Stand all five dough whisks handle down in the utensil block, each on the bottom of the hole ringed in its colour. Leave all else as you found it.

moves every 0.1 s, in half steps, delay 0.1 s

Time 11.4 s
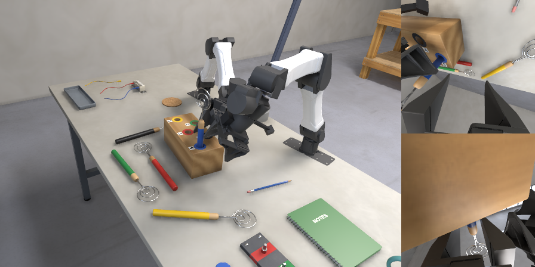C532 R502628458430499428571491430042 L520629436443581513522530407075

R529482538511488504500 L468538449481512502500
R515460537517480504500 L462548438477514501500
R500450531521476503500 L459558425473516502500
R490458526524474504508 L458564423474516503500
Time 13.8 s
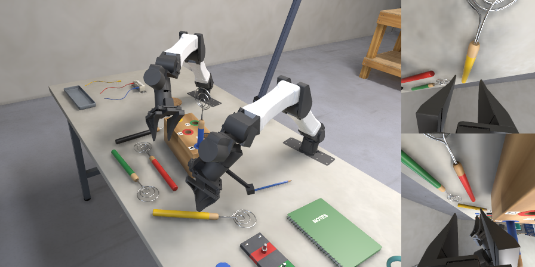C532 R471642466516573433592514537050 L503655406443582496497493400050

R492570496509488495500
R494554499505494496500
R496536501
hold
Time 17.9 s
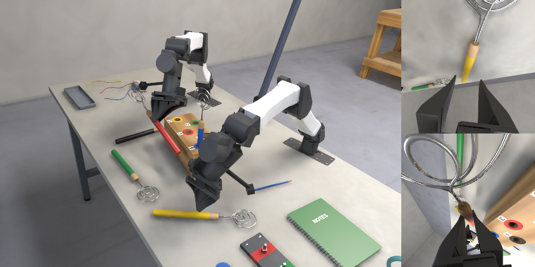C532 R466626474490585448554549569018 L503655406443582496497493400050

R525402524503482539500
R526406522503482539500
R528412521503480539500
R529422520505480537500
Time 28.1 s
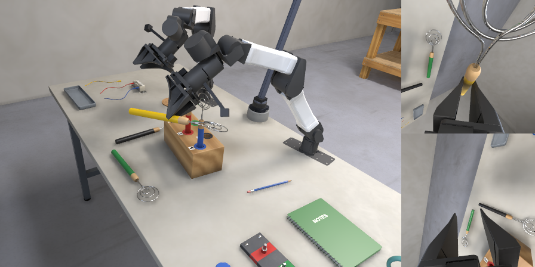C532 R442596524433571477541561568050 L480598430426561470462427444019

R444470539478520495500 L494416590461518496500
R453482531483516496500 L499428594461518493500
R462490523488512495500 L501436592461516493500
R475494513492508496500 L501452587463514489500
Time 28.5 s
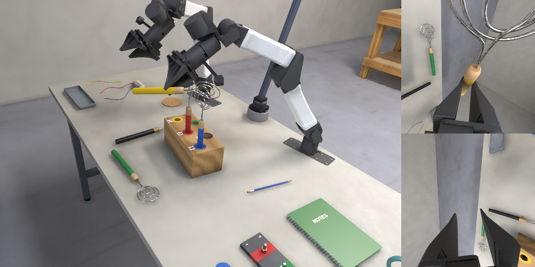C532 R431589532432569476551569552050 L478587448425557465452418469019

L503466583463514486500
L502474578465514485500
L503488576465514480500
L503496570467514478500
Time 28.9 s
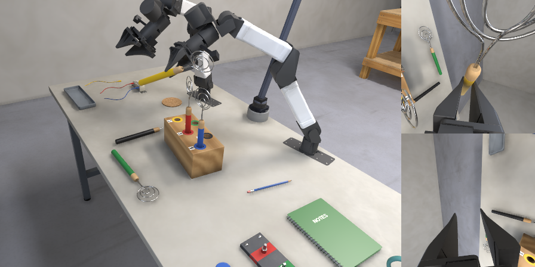C532 R428588534432569476553570548050 L477582465427555460442419493019

L501508564467512478500
L501518561468512477500
L502528556467512473500
L499534552467510470500
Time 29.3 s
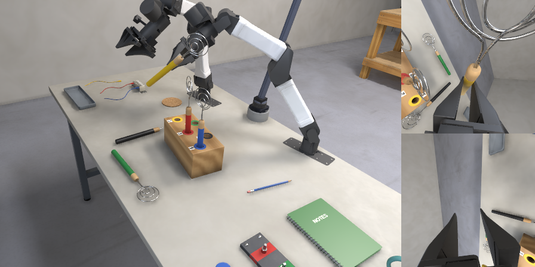C532 R428588534432569476553570548050 L478582478431556455432429515019

L498540548467510470500
L497542547469510471500
L502538543469510471500
L502532540470510473500
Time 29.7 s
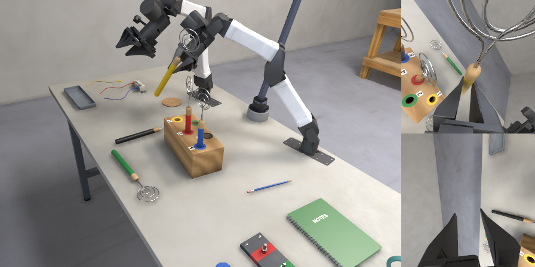C532 R428588534432569476553570548050 L478589488439560448421448533019

L505532537470510473500
L505530535470510473500
L507530531470510473500
L508530525473510473500
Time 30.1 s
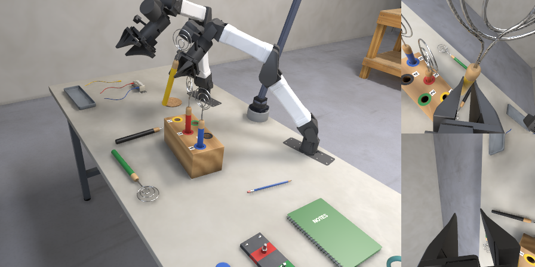C532 R428588534432569476553570548050 L479595495446560441417470547019

L508528519475508476500
L510524512478506479500
L515518509482504484500
L518506503487504490500
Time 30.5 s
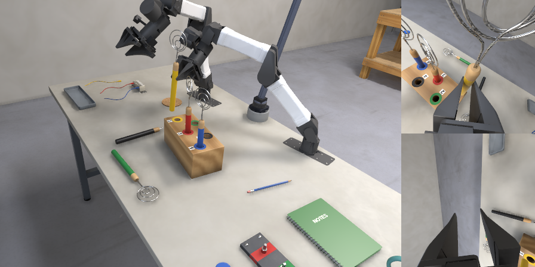C532 R428588534432569476553570548050 L480599499450559437417487554019

L520486499492502496500
hold
hold
hold
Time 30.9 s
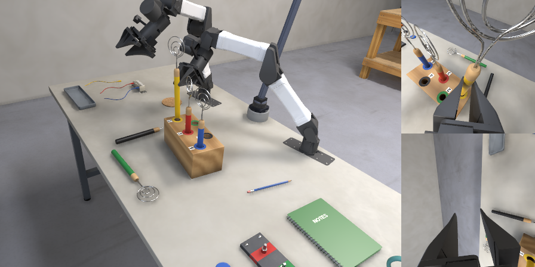C532 R428588534432569476553570548050 L482605500455560434417500556019

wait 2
L507468496500500510500
L507474496
L506482498501500507500
L503490497502500506500
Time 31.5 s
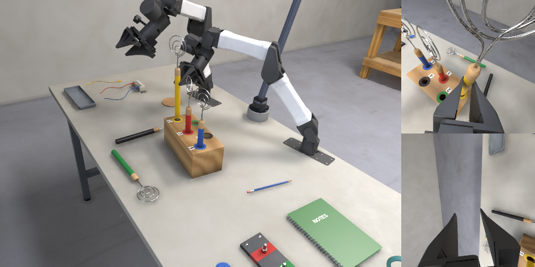C532 R428588534432569476553570548050 L483604499454559434417498556019

L503492497
L503494495502500506500
L503492495
L505492493502500509500
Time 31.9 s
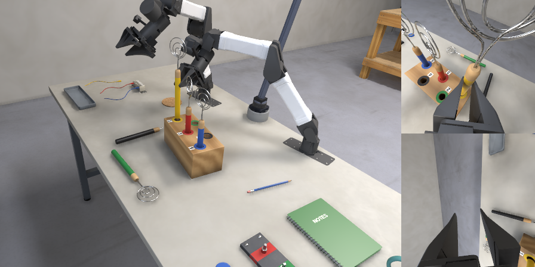C532 R428588534432569476553570548050 L483606499453560435417497556019

L502496493
L501500494
L500504497
L502506496
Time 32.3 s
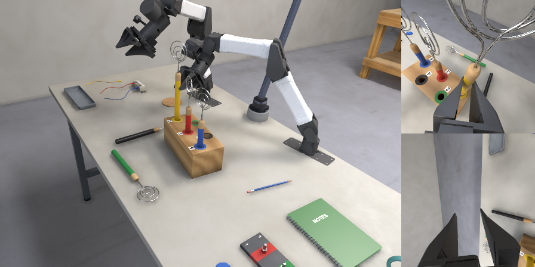C532 R428588534432569476553570548050 L483609499452559435417496556019

L501508494
L500506497500500503500
hold
hold
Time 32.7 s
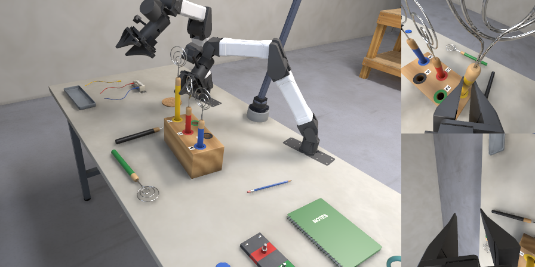C532 R428588534432569476553570548050 L483613499453559435417496556019

hold
L500506497
L499526498503500503500
L497538497501498502500
L496536498501498502500
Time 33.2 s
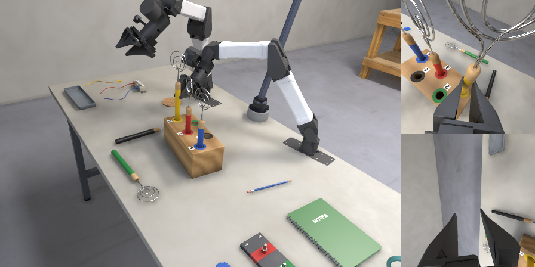C532 R428588534432569476553570548050 L483618499453560435417497556019

L496540498
L497548497499500498500
L497548497
L496544498
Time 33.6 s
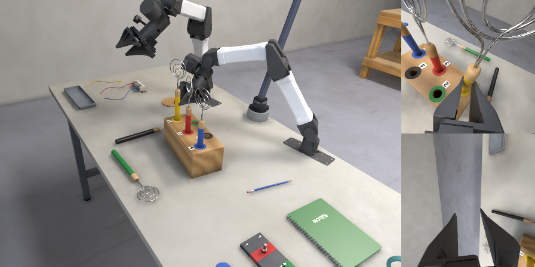C532 R428588534432569476553570548050 L483625499453560435417497556019

L497538497
L499534496499498498500
L500530497
L499524496
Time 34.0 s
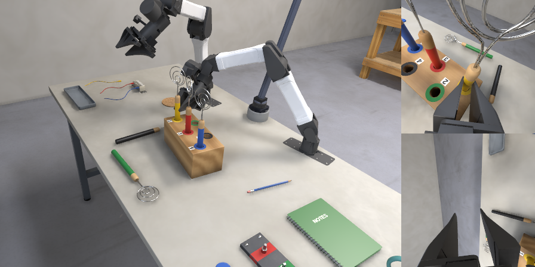C532 R428588534432569476553570548050 L483630499453560435417497556019

L501524494
hold
hold
L502524496502500496523
hold
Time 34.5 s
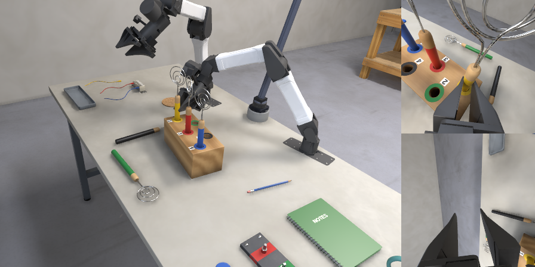C532 R428588534432569476553570548050 L483630499453559434417496556019

hold
hold
hold
hold
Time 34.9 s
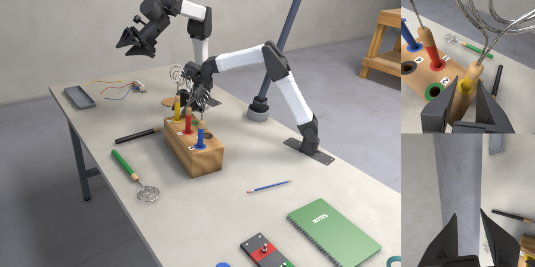C532 R428588534432569476553570548050 L483632499453559434417497556042

hold
R502510496493506495500 L511506514
R504516492488512492500 L527498527
R504526486481518487500 L546482519503500497500
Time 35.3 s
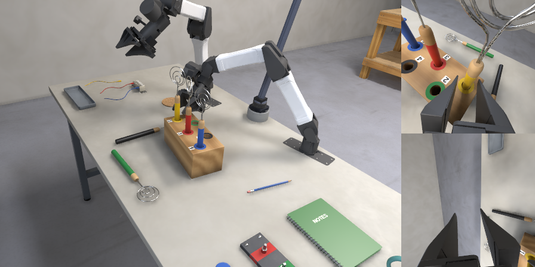C532 R428589534432569475555570545050 L484632501454560435417497556042

R508534481479524484500 L559462503506502498500
R511540478476526481500 L562452480509504498500
R512542474475526482500 L557454469510504500508
R512542474473526480500 L550466469507504499500
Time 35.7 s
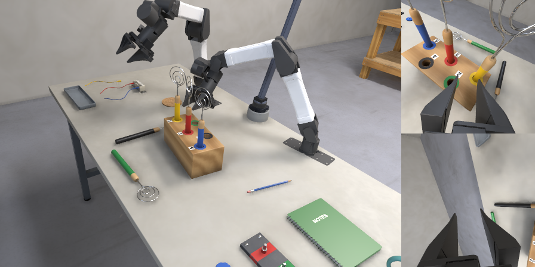C532 R429594531435572476566570527050 L493628501455563436418498557042

R511542473473528480500 L542478473506504498500
R511542473476528481500 L527488483
R512544474476528481500
R512544474476528481500
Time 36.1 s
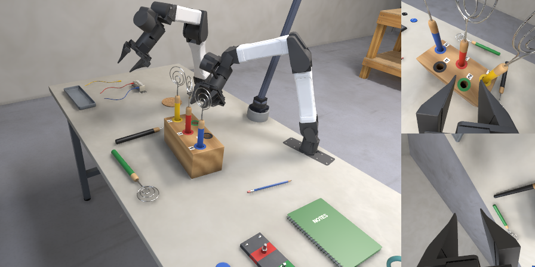C532 R431602527439576475578562498050 L501623496454565440419497559050

R511542473476528481500
R509542470478528479500
R507538468476530481500
R510538468476530481500
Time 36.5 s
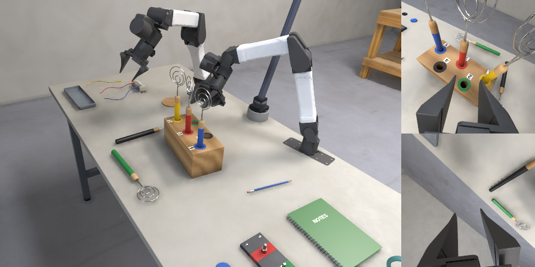C532 R433610522444579475583549473050 L501623496454565440419497559050

R510538471478530479500
R509538470478530479500
R509538470478532479500
R506538472479532481500
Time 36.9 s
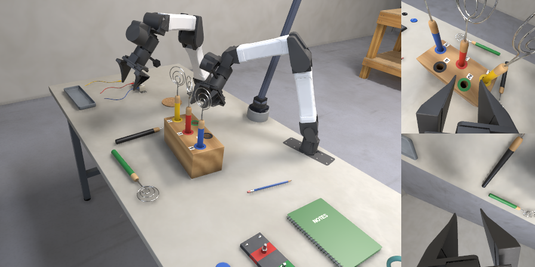C532 R436617517450582473580533450050 L501623496454565440419497559050

R503536472479532481500
R500534472479532481500
R499534470478532479500
R499534467478534479500
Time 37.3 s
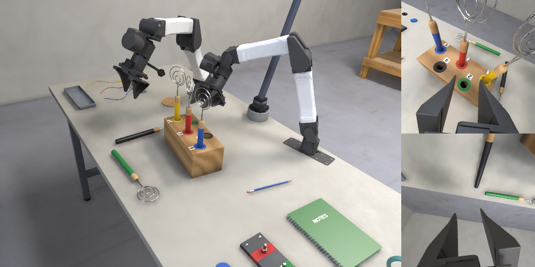C532 R438623513455585473570515430050 L501623496454565440419497559050

R499532467479534481500
R499530464479534481500
R499530464479532481500
R499530464481532480500
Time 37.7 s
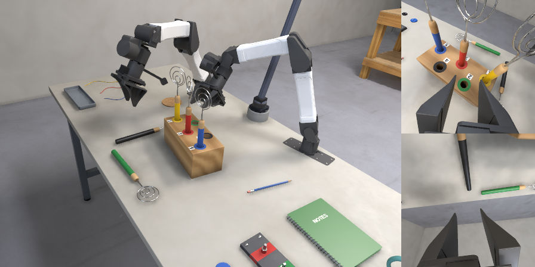C532 R439629507460587471553496416050 L501623496454565440419497559050

R499528464481534480500
R498528463481534480500
R498526463481534480500
R496524464481532480500
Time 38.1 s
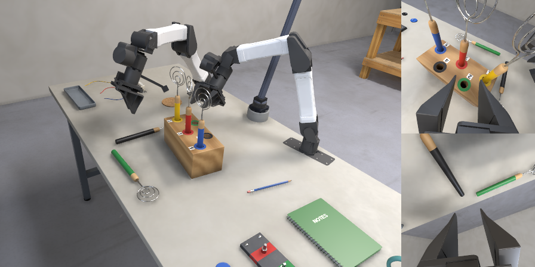C532 R440634501466588468532479408050 L501623496454565440419497559050

R496524464481534480500
R495522463483534480500
R498524463484532477500
R496526464484532477500
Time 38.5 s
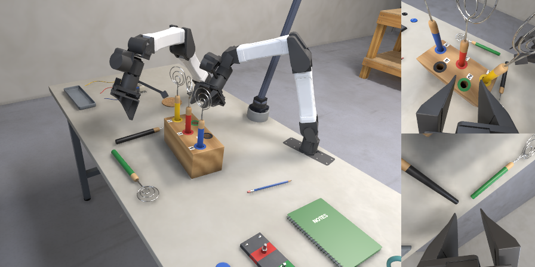C532 R440636495470589465510466406050 L501623496454565440419497559050

R496526464484534477500
R495524463484534477500
R495522463484532477500
R497522461484532477500
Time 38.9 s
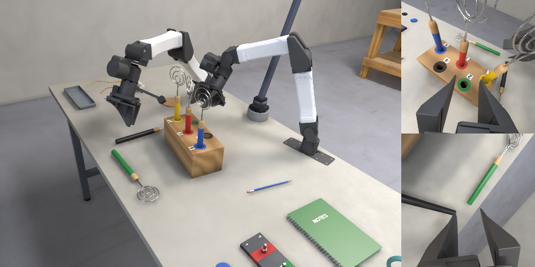C532 R440641488476589461481456412050 L501623496454565440419497559050

R495520460484534477500
R494520461485534476500
R495522463484532474500
R495524460484532474500
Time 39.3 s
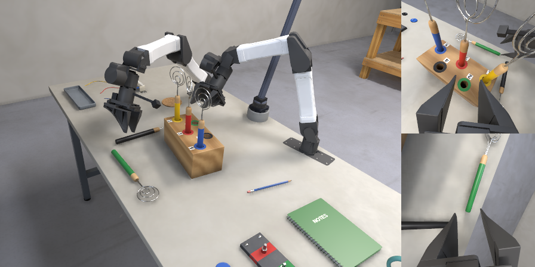C532 R440643481481588457455453424050 L501623496454565440419497559050

R498526457484530474500
R495532460487530475500
R498532460488526476500
R501532463489522478500
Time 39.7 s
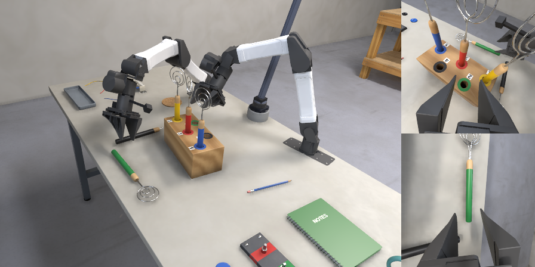C532 R439647474486587452433456440050 L501623496454565440419497559050

R500530466490518482500
R497532468491514486500
R496532473494510489500
R496524480
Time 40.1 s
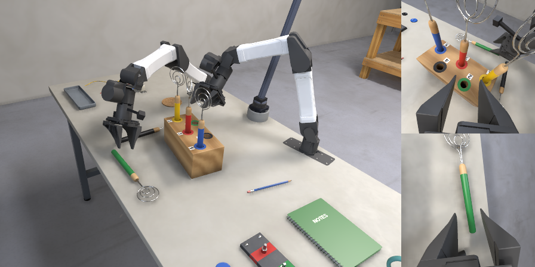C532 R439653469489586449422461451050 L501623496454565440419497559050

R500514487497502497500
hold
hold
hold
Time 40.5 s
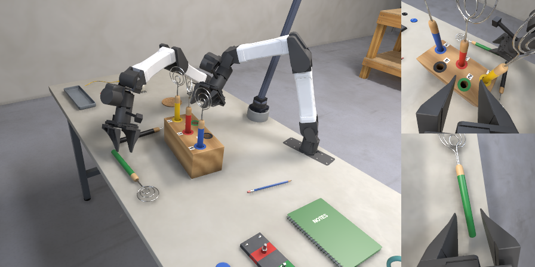C532 R438654467489585448421461453050 L501623496454565440419497559050

R504522492
R501534489
R497542487
R494540487499498498485
R493534488
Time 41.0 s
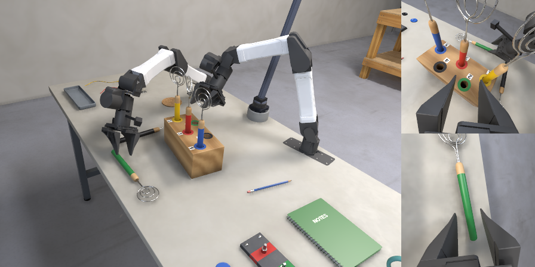C532 R437658467490585449420462453050 L501623496454565440419497559050

R494528489
R494524489
R494522489
R494520492
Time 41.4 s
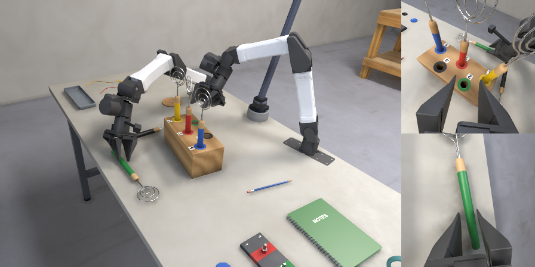C532 R436663465490585449421462453035 L501623496454565440419497559050

R495524497499500498490
R499530498
R500536500
R503540503
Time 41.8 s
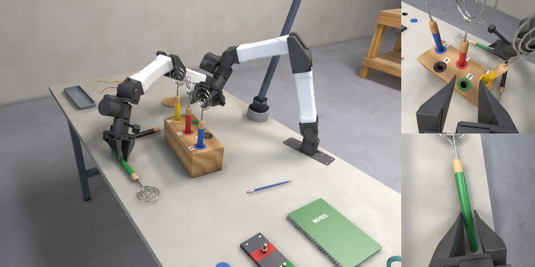C532 R435663464489584447421460453025 L501623496454565440419497559050

R503536503
R501536504
R501536504505500496474
hold
hold
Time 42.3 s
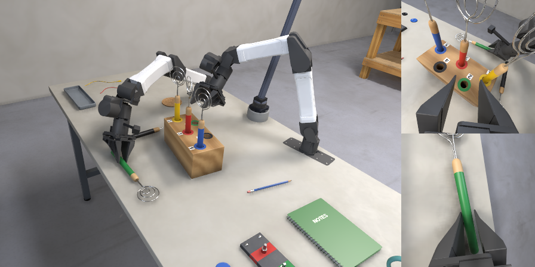C532 R435663464489584446421460453026 L501623496454565440419497559050

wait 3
R503514503503500497500
R504488502502498496500
R503452513498498494500
R507416518492496491500
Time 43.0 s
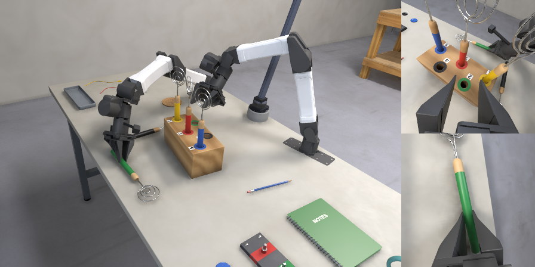C532 R435662465491584447421462453019 L501623496454565440419497559050

R505394535487496485500
R505372547485496481500
R504356556480496482500
R510356559479496481500
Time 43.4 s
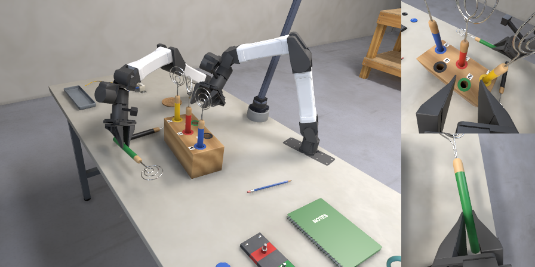C532 R437651471501584446418470452019 L501623496454565440419497559050

R519370564481494480500
R525384568482494478500
R530394574484496477500
R532396577482496478500
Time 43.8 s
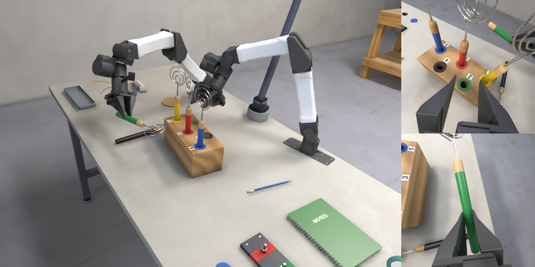C532 R440627485515576437415477453019 L501623496454565440419497559050

R539394579481496480500
R545392580481496480500 L504496499504500502505
R552396579480496482500 L505494506508498506500
R556402578480496482500 L508490519511494514500
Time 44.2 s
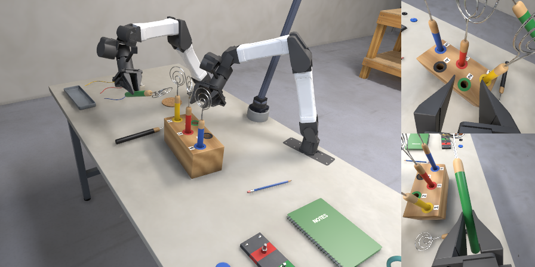C532 R446610500526567430413485453019 L501623496454566440419496559055

R563410577482496484500 L517484533517490520500
R571418577482494484500 L523476551522490526500
R579432575483494486500 L530470558527490530500
R588448570484492484500 L534468560528490531500
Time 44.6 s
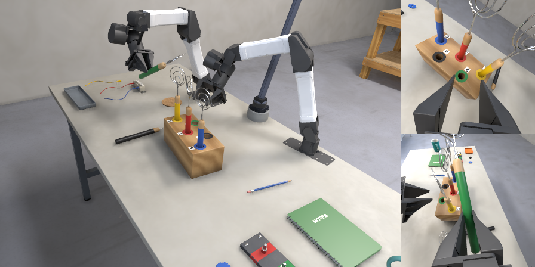C532 R458596514534557425413490452019 L504622503449566444417480552055

R599476558489488483500 L534466557529488533500
R604506541492482484500 L532468551528488531500
R596540522498480481500 L523466541527486530500
R585560500501478479500 L514462530525484531500
